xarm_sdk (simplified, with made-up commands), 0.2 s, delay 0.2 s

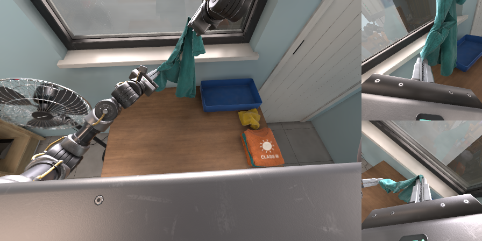R 665 -79 570, 74 29 -61, 63 -62 47, 2. L 632 81 372, 84 -46 -29, -55 -67 -51, 3. Base. Camera 115 -3 854, 48 -3 -88, -6 -100 0
right.set_servo_cartesian([665.2, -78.9, 569.5, 142.1, -39.9, 71.7])
right.set_gripper_position(19)
left.set_servo_cartesian([632.1, 81.4, 372.2, -119.8, -54.2, -94.1])
left.set_gripper_position(20)
base.move(0.0, 0.0, 0.0)

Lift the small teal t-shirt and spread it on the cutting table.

right.set_servo_cartesian([673.7, -80.5, 557.9, 133.8, -33.8, 86.4])
right.set_gripper_position(0)
left.set_servo_cartesian([645.8, 118.7, 404.8, -119.0, -42.3, -101.0])
left.set_gripper_position(34)
